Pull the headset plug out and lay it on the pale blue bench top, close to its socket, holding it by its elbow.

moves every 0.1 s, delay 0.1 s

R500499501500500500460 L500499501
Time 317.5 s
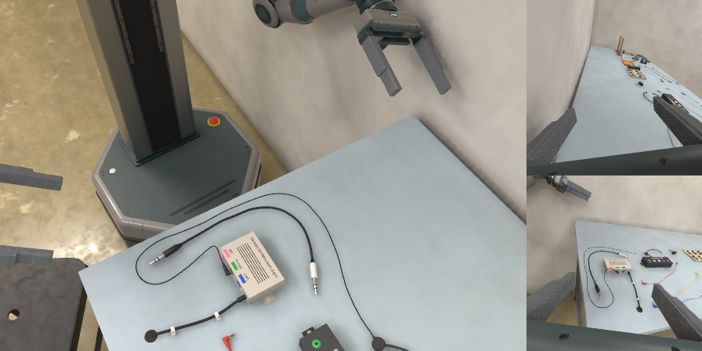C554 R424660344590543511517490402128e336667409 L574664416533525409416464460128e509697532

R506503499500498501460
R516509496500496503460
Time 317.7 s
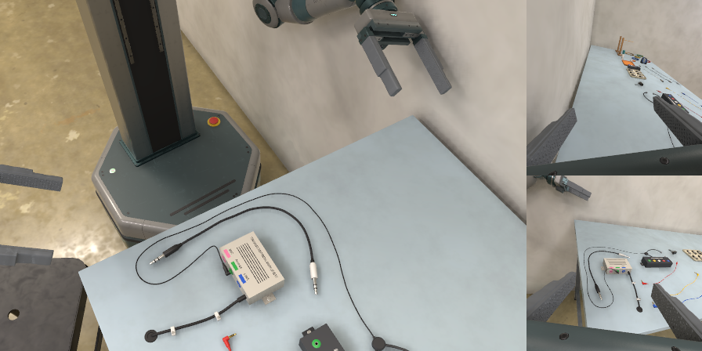C554 R424660344590543511517490402111e336667409 L574664416533525409416464460128e509697532

R530517491500494504460
R541525486501492505460
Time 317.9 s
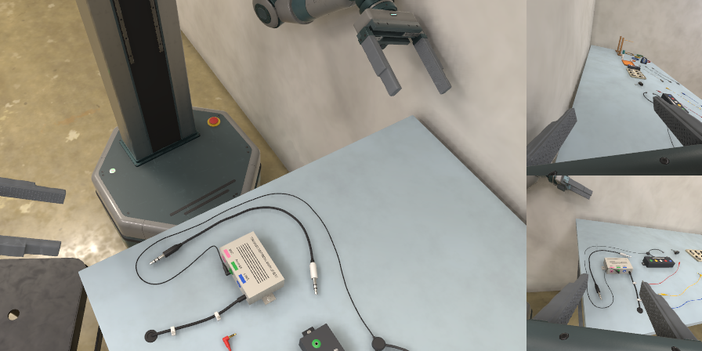C554 R427662343589544513520490402072e337666407 L574664416533525409416464460128e509697532

R548530484501492506484 L501500502
R551532484500491506500
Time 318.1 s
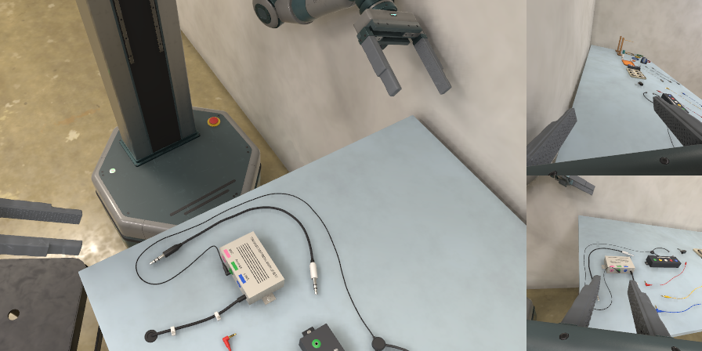C554 R434666341587546518525491403041e342666403 L574664416533525409416464459128e509697532

R552534486500491507500e553496470
R552534489500491507500
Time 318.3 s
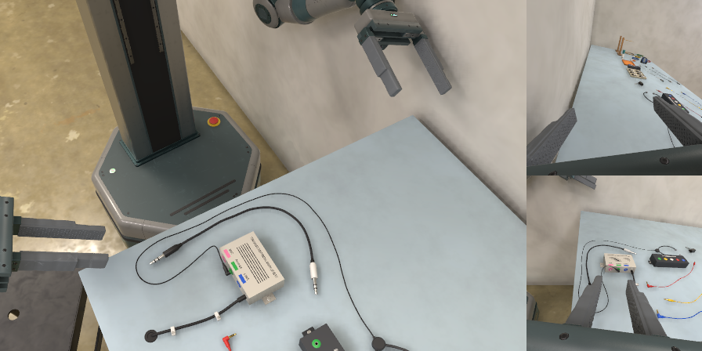C554 R442672338584549523530493405041e349665397 L574664416533525409416464459128e509697532

R553535492500492507500
R552536496500492507500 L500499501
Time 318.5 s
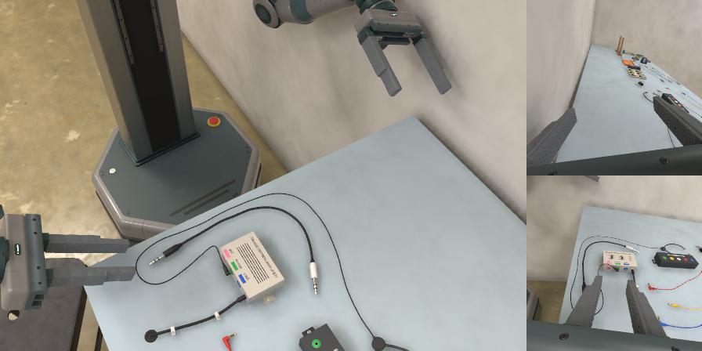C554 R451678336581552528535495407041e359664392 L574664417533525409416464459128e509697532

R552538502500492507500
R550539508500491507500
